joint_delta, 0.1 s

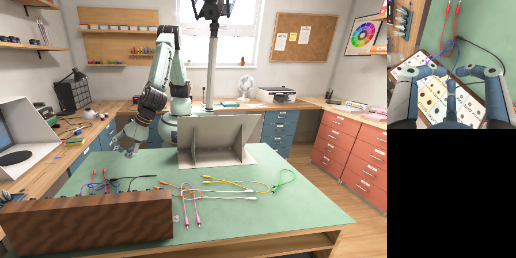R joints 14 33 98 -44 42 -69, 505 -258 984, 3 -51 -86, 4 86 -51, 19, tips 0 -18 132, 15 9 132, -15 9 132. Torso joints 307. Base. Camera 1141 -69 1339, -92 12 -38, 13 99 1

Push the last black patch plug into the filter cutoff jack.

R502499541432485359501t500500500i500500500m500500500 B500500500
